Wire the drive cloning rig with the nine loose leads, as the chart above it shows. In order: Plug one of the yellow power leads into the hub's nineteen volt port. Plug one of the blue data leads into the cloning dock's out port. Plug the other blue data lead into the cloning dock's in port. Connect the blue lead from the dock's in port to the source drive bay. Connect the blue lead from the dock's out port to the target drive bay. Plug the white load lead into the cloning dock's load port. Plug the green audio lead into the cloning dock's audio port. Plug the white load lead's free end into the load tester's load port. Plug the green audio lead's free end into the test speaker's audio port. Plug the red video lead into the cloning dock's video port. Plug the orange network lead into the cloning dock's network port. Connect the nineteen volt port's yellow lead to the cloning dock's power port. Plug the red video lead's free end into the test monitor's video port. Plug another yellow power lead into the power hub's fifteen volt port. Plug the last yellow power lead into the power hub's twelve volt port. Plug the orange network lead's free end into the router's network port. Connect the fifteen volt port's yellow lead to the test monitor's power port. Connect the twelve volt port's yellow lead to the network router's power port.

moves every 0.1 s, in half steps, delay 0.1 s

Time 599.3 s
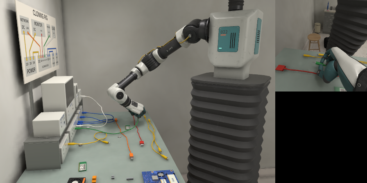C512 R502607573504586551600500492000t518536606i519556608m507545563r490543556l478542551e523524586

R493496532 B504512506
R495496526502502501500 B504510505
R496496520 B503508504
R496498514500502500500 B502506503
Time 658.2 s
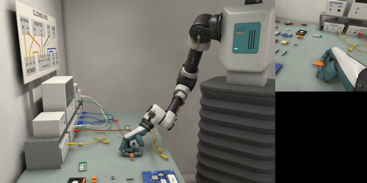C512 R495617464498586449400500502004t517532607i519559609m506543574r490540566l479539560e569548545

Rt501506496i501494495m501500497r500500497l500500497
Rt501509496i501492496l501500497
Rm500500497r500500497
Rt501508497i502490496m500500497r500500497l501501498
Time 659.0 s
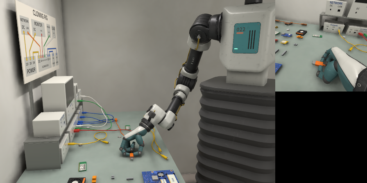C512 R495617464498586449400500502003t518533606i519558608m506543568r490540561l479540555e569548545

R501492494t501513493i503486492m500500497r500501498l500501498
R500480489t501515492i503485491m500501498r500501498l500501498
R503470477500502500500t501516491i504484490m500501498
R506464466501506498500r499501498l500501499
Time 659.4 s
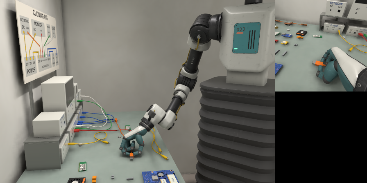C512 R495616464498586449400500502003t518533607i518558608m506544564r490541558l479541552e569548545

R500458470498518499500m500501499l500501499
R483448493500532500500r500501499
R464444528500544500500
R448444560501550503500r500502499
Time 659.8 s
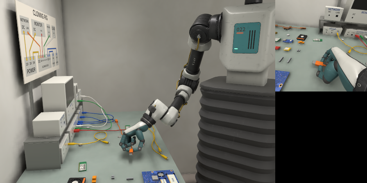C512 R495608460493586449401500514004t518533607i518558608m506545563r490542556l478542551e571550543

R439452581501554503500
R435460585501556503500
R435470581502556501500
R436482579502558501500
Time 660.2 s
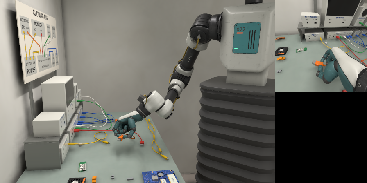C512 R483599474476585454411499546004t518533607i518558608m506545563r490543555l478542551e560543550

R436490577502558501500
R437498575502558501500
R436504573502558501500
R433510569502558501500
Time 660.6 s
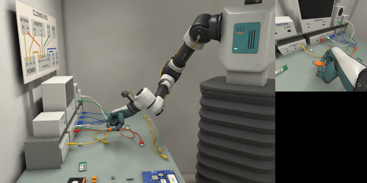C512 R470597489460585467435499576004t518533607i518558608m506545563r490543555l478542551e547537551

R432514567502558501500
R432518562503556499500
R432524556503554499500
R429526548502548501500
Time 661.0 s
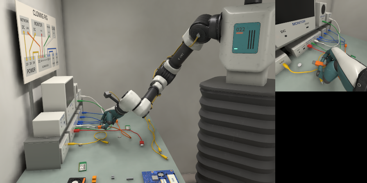C512 R456600504451586484468499595004t518533607i518558608m506545563r490543555l478542551e539539545

R434528533502538501500
R439524520502524501500
R445524507502514501500
R446522499
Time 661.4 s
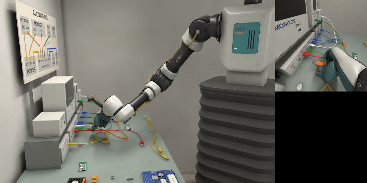C512 R443606512448586498494498600004t518533607i518558608m506545563r490543555l478542551e533546531

R450522494500502500500
R457518493
R470512494
hold
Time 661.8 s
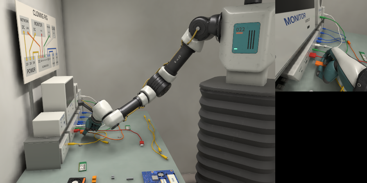C512 R433611511449586500497498600004t518533607i518558608m506545563r490543555l478542551e529549518

hold
hold
hold
hold
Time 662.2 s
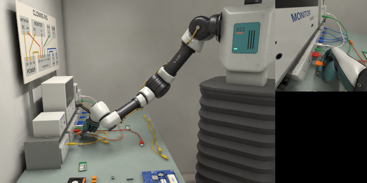C512 R431612511448586500497498600004t518533607i518558608m506545563r490543555l478542551e528549516

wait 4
R502494501
hold
hold
hold
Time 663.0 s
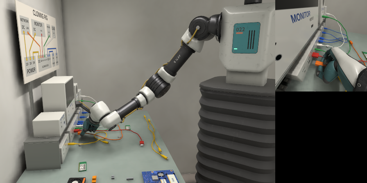C512 R431611511448586500497498600004t518533607i518558608m506545563r490543555l478542551e528549516

R500496500
R498496499502500501500
R494496498
R493496495504500500500
R492494494
R493496495
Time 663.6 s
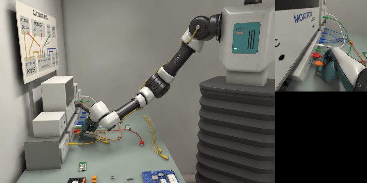C512 R430611511448586501497497600004t518533607i518558608m506545563r490543555l478542551e527549514

R493496497
R496498500502500501500
R496498500
hold
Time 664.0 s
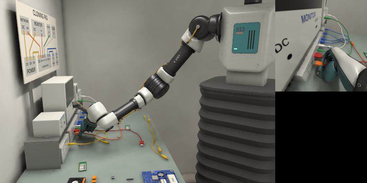C512 R428611511448586502497495600004t518533607i518558608m506545563r490543555l478542551e526549511

R500500500
R502500501
R502500501
R500496500
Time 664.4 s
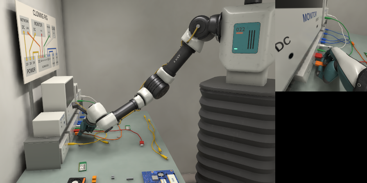C512 R427612511448585503497495600004t518533607i518558608m506545563r490543555l478542551e526549510

R500494500
R498494499
R496494498
hold
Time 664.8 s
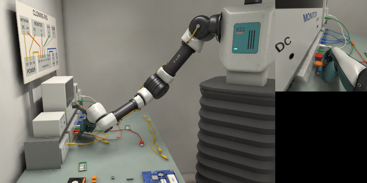C512 R427612511448585503497495600004t518533607i518558608m506545563r490543555l478542551e526549510

hold
hold
R499494497498502504500t503522486i505478485r500500501
R497494497499504508500t504525484i506476482
R495492496499506508500t504525483
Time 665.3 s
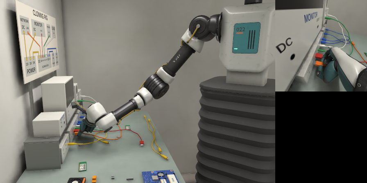C512 R427611511448585503497495600004t518533607i518558609m506545563r490543556l478542551e525549510

R493492495499506506500t504526483
R491492496500504504500i506475481r500500499
R491492496505502504500
R491492496510500502500
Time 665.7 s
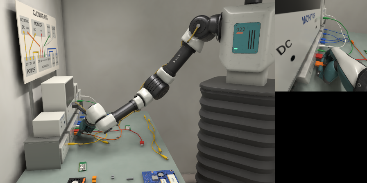C512 R426611510445583504501496600003t517533607i518558609m506545563r490543556l478542551e525549508

R493492497513500501500
R492492499515498500500
R492492499517498501500
R490492498515498500500
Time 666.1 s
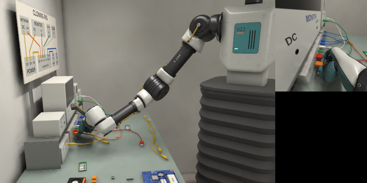C512 R426611510444582511502488599003t517533607i518559609m506545563r490543556l478542551e524549503

R488490497513500501500
R487490499510498502500
R486490498506498502500
R485490500499498502500
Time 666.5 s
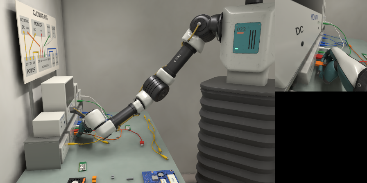C512 R426611510444581517502480598003t517534606i518559610m506545563r490543556l478542551e523549498

R485490500491498501500
R485490500487498501500
R485490500487498501500
R486492498487498501500
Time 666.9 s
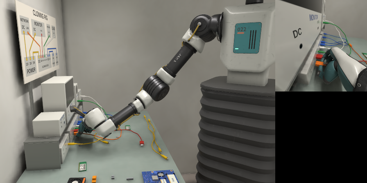C512 R426611510444582514502485599003t517534607i518559610m506545563r490543556l478542551e524549500

R484492497488498502500
R482492497491498501500
R479492498
R477494497
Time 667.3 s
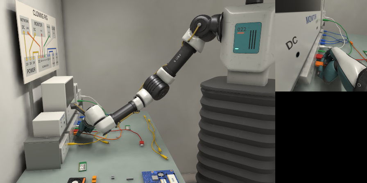C512 R426611510444583508503492600003t516534607i518559609m506545563r490543556l478542551e524549504

R477496497499496502500
R480494496
R483494495
hold
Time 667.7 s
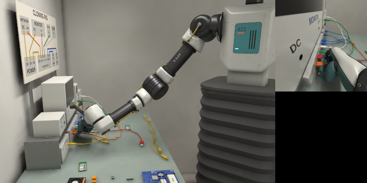C512 R424611510444583507502493600003t514534606i518559610m506545563r490543556l478542551e523548503

hold
hold
hold
R497494497
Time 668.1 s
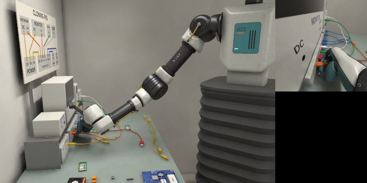C512 R423611510444583507502493600003t514534606i518559610m506545563r490543556l478542551e523548503

R502494496t505519489i504479486
Rt501507497i501492496
Rt500499500i500501500
Rt499496501i499503500
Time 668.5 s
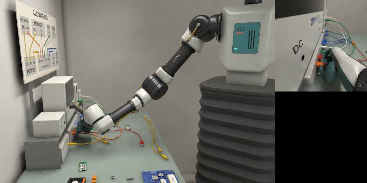C512 R423611510444583507501493600003t514534606i518559610m506545563r490543556l478542551e523548504

R502494496t500494501i500505500
Rt501493500i499508498m500499505r500498504l500498504
Rt503498499m500500506l500499503
Ri500502498m500500506r500498507l501498506
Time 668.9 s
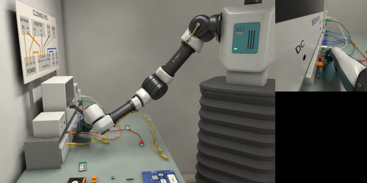C512 R423610510444582506501493600011t514528607i518564609m506545564r490542557l478541552e523548504

Ri500499500m500500506r500500504l501500503
Rt501501500i500498500m500499505r500500504l500500503
Rl500500502
Rt501500500r500499503l500499503
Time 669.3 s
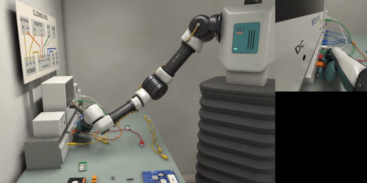C512 R423610510444582506501493600012t517528606i517566608m506544572r490541563l479540557e523548504

Rm500500501r500500502l500500501
Rr500500501l501500501
R506490501
R514482502
R527474503
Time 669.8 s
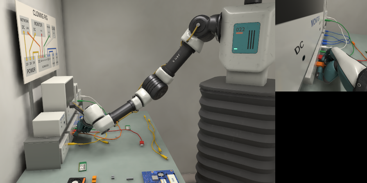C512 R424610510444582506501493600011t517528606i517566608m506544574r490541566l479539559e523548505

R537472505501500498500
R547472507500502496500
R558470507499502493500
R558472507497502492500
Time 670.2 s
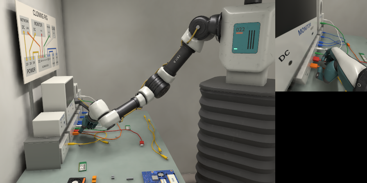C512 R431605511445583507502493600011t517528606i517566608m506544574r490541566l479539559e527549515

R550476506499500493500
R533484503
R517492501499500497500
hold
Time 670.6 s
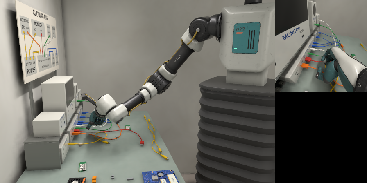C512 R440602512448585506501494600011t517528606i517566608m506544574r490541566l479539559e530546526

hold
hold
R502496496
R500496489 B499499498
R501496478500498500500 B497497495
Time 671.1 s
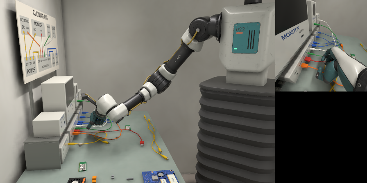C512 R440602512449586506502494600011t517528606i517566608m506544574r490541566l479539559e530546527

R500498465500496500500 B495495492
R498498454500494500500 B494493490
R497498440500494500500 B492492487
R497496431500494500500 B490491484
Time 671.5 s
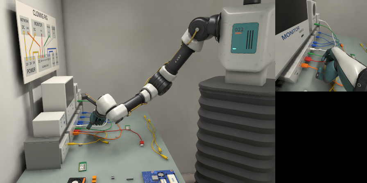C512 R440602512449586506501494600011t517528606i517566608m506544574r490541566l479539559e531549526

R499496426500494500500 B490490483
R500496424500492500500 B489489482
R497498420500492500500 B489489482
R496498424499492502500 B489490483
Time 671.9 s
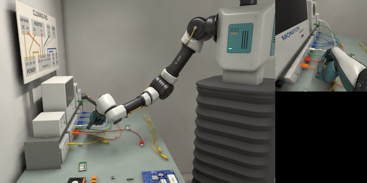C512 R440602512449586506502494600011t517528606i517566608m506544574r490541566l479539559e533553523

R497496427499492502500 B490490484
R500496435 B491491485
R500496444502494501500 B493492487
R499496456 B495494490
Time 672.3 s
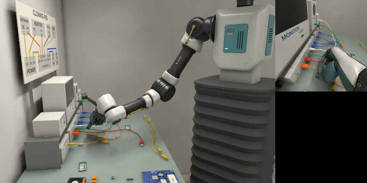C512 R440602513449586506502495600011t517528606i517566608m506544574r490541566l479539559e535555521

R499496471500496500500 B496496494
R500496485
R502498494
hold
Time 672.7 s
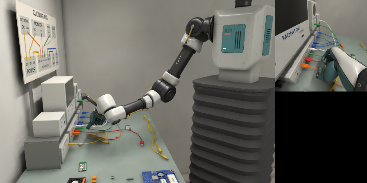C512 R440602512449586506501494600011t517528606i517566608m506544574r490541566l479539559e536556520

hold
hold
hold
R498496499500490500500
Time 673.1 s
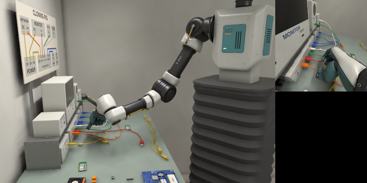C512 R440602512449586506501494600011t517528606i517566608m506544574r490541566l479539559e536556519

R496496500500478500500
R491498501500464500500
R487498501497454501500
R486498498497442501500
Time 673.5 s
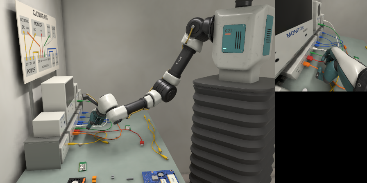C512 R438602512449586499489494599011t517528606i517566608m506544574r490541566l479539559e537556524

R488496497498436499500
R492496494498434499500
R494496493498434499500
R498498490498434499500
